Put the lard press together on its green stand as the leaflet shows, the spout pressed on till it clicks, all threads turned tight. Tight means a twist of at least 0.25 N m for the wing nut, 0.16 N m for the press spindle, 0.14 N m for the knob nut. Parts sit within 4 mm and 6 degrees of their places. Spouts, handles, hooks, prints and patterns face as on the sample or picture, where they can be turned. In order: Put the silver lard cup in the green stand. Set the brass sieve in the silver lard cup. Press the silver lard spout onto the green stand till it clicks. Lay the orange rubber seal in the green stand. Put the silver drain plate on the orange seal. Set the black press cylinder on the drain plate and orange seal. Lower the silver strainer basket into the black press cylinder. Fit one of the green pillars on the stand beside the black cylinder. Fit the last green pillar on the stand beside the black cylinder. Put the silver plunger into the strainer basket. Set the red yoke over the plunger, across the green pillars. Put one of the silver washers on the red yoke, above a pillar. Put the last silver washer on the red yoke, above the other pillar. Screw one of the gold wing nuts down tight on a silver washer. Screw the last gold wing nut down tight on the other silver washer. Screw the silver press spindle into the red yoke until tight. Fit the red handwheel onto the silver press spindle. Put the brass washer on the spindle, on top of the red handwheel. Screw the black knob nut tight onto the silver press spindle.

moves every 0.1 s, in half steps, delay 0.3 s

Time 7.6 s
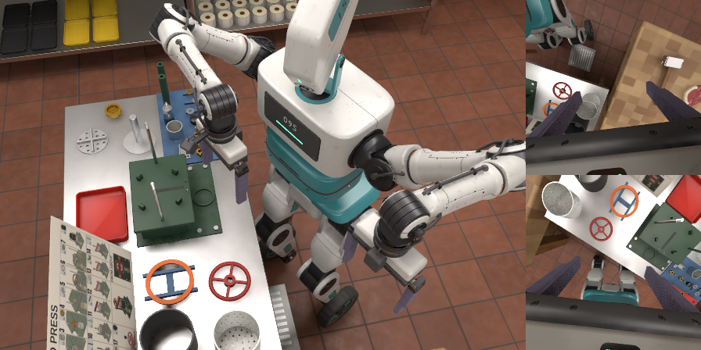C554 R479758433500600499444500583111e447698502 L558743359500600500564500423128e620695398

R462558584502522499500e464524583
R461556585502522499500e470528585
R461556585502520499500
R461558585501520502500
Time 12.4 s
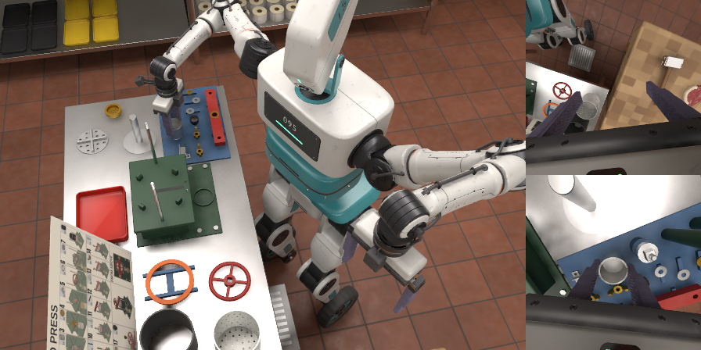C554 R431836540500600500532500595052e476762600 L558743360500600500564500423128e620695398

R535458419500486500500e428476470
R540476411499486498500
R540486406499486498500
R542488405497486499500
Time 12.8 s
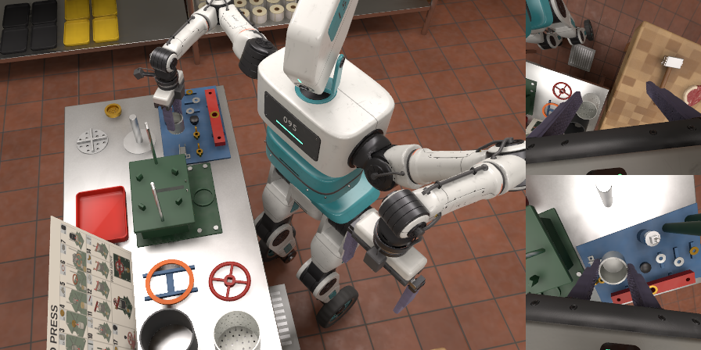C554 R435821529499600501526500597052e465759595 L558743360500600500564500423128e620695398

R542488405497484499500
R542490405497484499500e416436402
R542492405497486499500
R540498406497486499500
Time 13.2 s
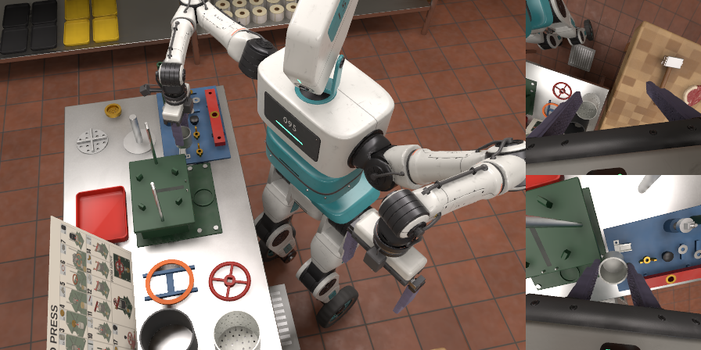C554 R444817509499600501515499599052e445747581 L558743360500600500564500423128e620695398

R538520412497486499500
R533544420497488499500
R524566439497492499500e471506408
R514580463497494499500e481522436
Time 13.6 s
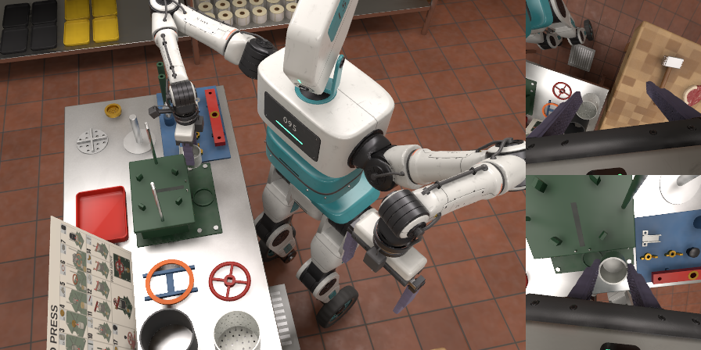C554 R453817489499600501504499600052e429736556 L558743360500600500564500423128e620695398

R505570482e490528461
R501550493
R499526498
hold
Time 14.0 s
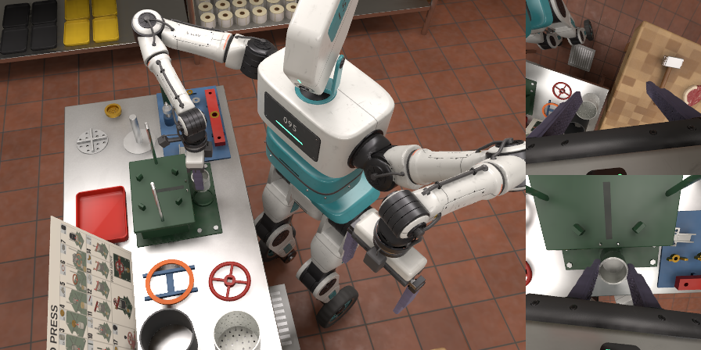C554 R458831478500600501498499600052e425739540 L558743359500600500564500423128e620695398

hold
R500500500
R500502500
R500510500
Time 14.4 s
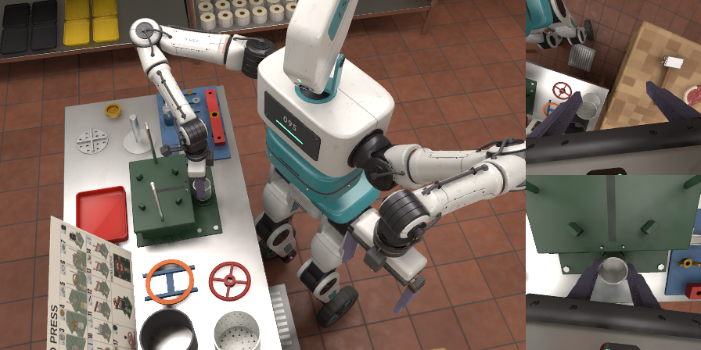C554 R458836478500600500498500600052e424741539 L558743360500600500564500423128e620695398

R500518500501500497500
R500520500
R500518500
R500518500
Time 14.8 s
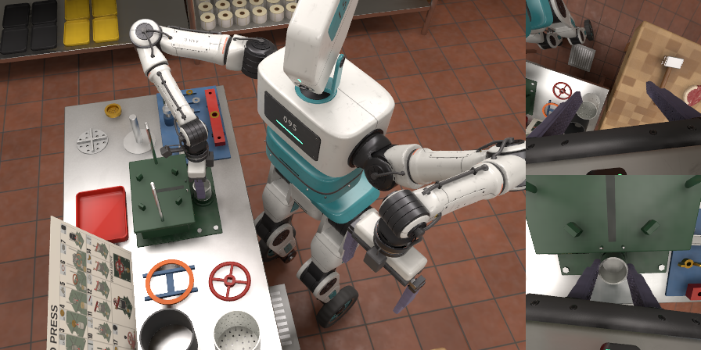C554 R458838478500600500498500600052e424742538 L558743360500600500564500423128e620695398

R500516500
R500510500
hold
hold
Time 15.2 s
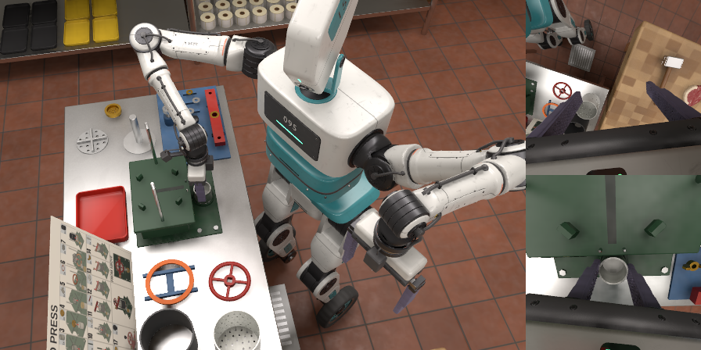C554 R458842478501600500498500600052e424744537 L558743360500600500564500423128e620695398

R500502500500500500514
hold
hold
hold
hold
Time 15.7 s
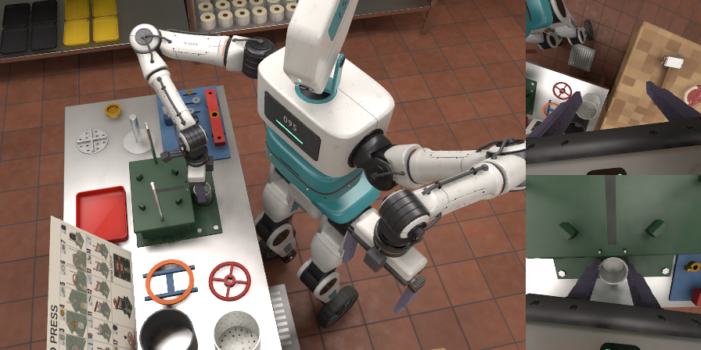C554 R458842478501600500498500600052e424744538 L558743360500600500564500423128e620695398

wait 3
R500480500
R499456503
R496430506e508462527
R491412515500500500510e514456542
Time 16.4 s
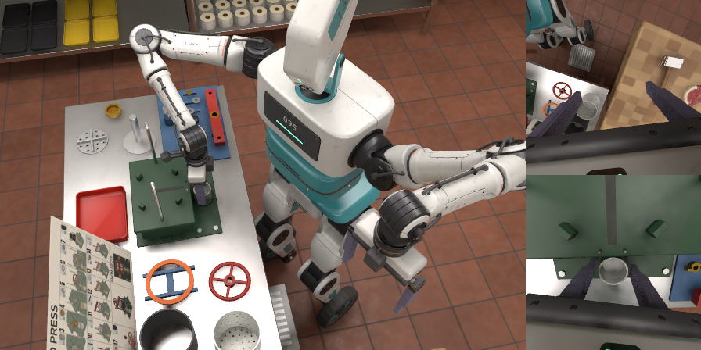C554 R458842478501600500498500600066e424744538 L558743360500600500564500423128e620695398

R477412536
R464426557
R452450575
R444470586
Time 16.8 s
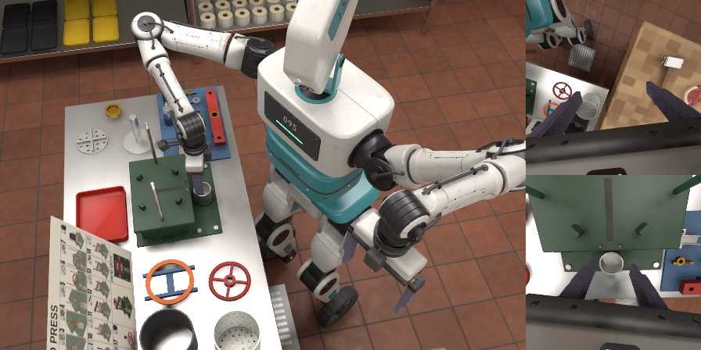C554 R456826480500600500498500600066e427736549 L558743359500600500564500423128e620695398

R441482589
R439486590
R435488587503498501500
R431488587
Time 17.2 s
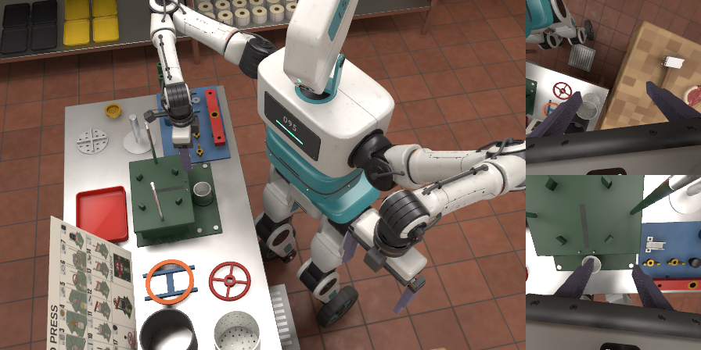C554 R445816497501600499498501600076e439743574 L558743360500600500564500423128e620695398

R428490584
R424490581e541534530
R421490580e530530519
R419490579
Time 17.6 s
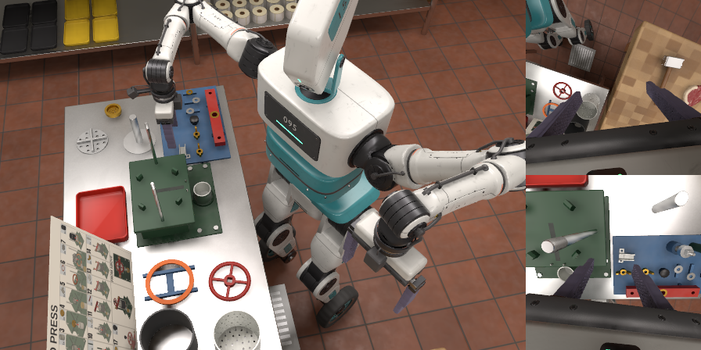C554 R432812515501600499497501600076e453752589 L558743360500600500564500423128e620695398

R418492577
R417492575
R416492572
R413494571502500504500
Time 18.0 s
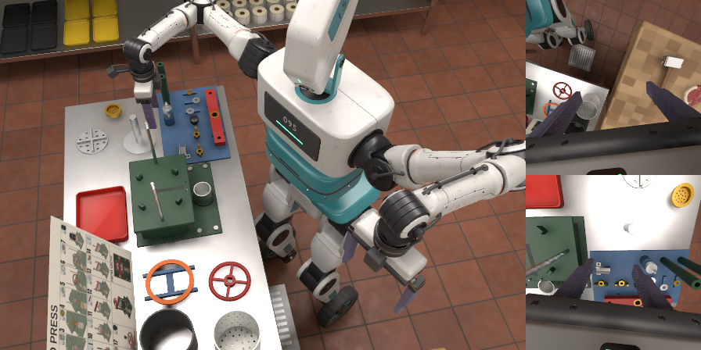C554 R415810532501600499496501600076e458756592 L558743360500600500564500423128e620695398

R413496571
R414502573
R417518569
R420536566
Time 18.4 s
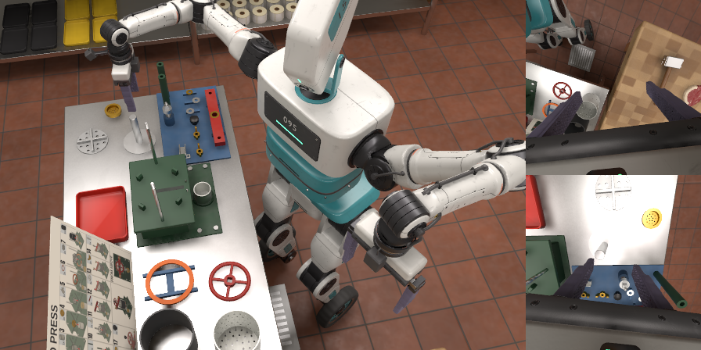C554 R397808547501600499496501600076e456754591 L558743360500600500564500423128e620695398

R432560558
R445580548
R462592534
R477596521
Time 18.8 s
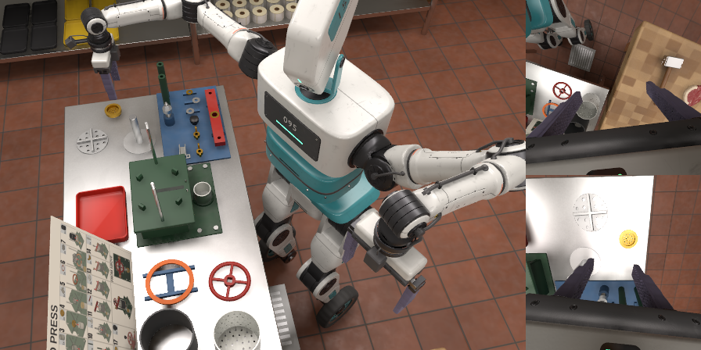C554 R380813561501600499496501600076e450750586 L558743360500600500564500423128e620695398

R488580512
R494556507
R499528503
R501510502
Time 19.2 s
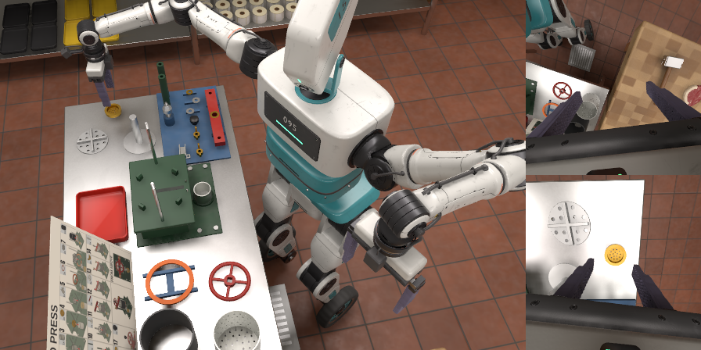C554 R373833567501600499497501600076e444749581 L558743360500600500564500423128e620695398

hold
hold
R498510501502498499500
R500522500
